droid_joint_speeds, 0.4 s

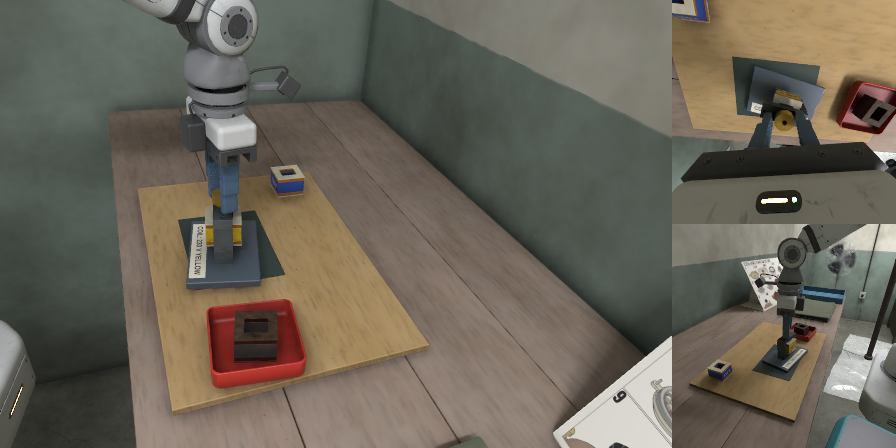R joints -35 10 111 0 58 -168, 422 255 951, 0 0 -100, 39 -92 0, 33. Torso joints 378. Camera 438 -328 1305, 20 81 -56, 98 -17 10

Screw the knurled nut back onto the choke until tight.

[0.00, 0.00, 0.00, 0.00, 0.00, 0.04, 0.81, 0.000]
